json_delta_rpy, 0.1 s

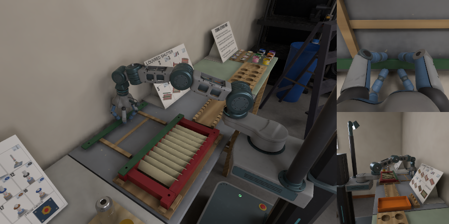R 754 169 25, 9 0 -100, 72 69 7, 45, tips 0 -32 157, 32 0 157, 0 31 157, -31 0 157. Base. Camera 84 774 696, 43 -68 -59, -84 -54 1

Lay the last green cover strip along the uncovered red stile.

{"arm": {"position": {"x": -0.4, "y": -0.3, "z": 3.8}, "grip": 0.18}}
